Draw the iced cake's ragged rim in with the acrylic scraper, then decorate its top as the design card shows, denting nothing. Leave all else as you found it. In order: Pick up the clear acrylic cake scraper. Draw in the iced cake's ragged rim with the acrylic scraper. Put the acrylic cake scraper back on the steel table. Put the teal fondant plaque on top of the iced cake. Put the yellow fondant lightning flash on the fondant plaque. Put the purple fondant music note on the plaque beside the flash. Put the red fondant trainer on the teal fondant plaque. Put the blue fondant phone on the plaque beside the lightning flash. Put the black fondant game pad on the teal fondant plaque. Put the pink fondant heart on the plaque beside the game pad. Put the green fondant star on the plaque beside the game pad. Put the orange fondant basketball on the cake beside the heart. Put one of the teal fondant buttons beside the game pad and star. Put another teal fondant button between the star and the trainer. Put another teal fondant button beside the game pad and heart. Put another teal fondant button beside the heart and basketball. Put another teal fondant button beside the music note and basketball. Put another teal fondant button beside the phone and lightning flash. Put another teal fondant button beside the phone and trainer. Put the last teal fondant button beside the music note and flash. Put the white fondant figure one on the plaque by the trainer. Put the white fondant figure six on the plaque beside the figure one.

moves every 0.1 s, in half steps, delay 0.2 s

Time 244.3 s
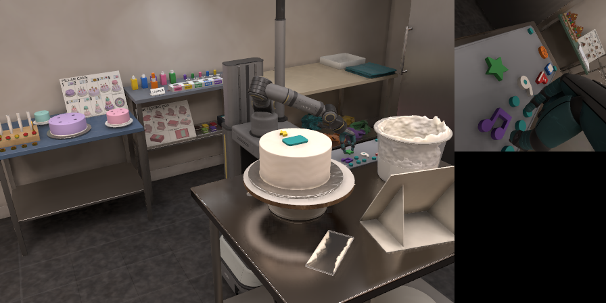C525 R631708691509598483589500546019t512518604i512561606m505536562e533632688

R500552500t501494500
R498552500
R498542500
R498528498
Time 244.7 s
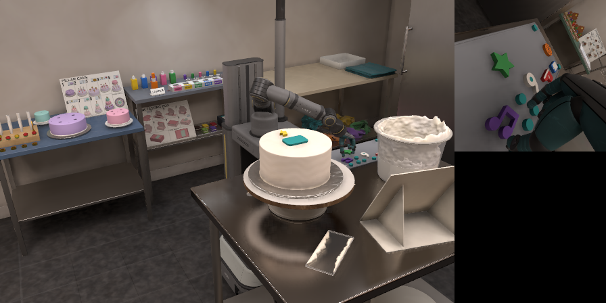C525 R631714691509598483589500546030t512510604i512569606m505537562e534633687

R500514500
hold
hold
hold
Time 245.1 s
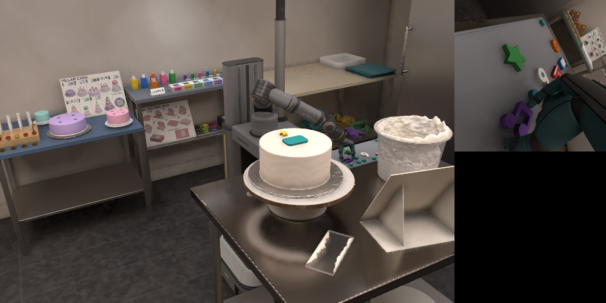C525 R631720691509598483589500546031t513509604i512569606m505537562e536635686

Rt500504500i501498500
R500498498t500506500i501496500
Ri500495500
Rt500505500i500495500
Rt500504500i500495500
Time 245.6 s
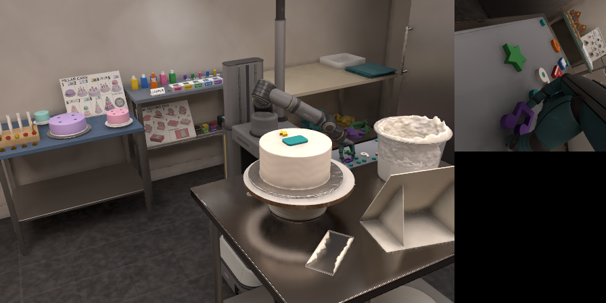C525 R631720691509598483589500546026t513513604i513567606m505537562e537635686

R498498500t500501500i500497500
Rt500505499i500494499m500500499
Rt500510498i501490498m500500497
Rt500511498i501490498
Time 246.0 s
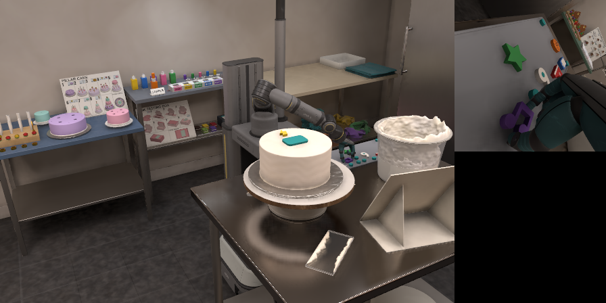C525 R631720691509598483589500546024t513514605i513564606m505537562e537635686

Rt500512498i501489498m500500497
Rm500500497
hold
R500498498t501511498m500500497
R500492498
R500484498
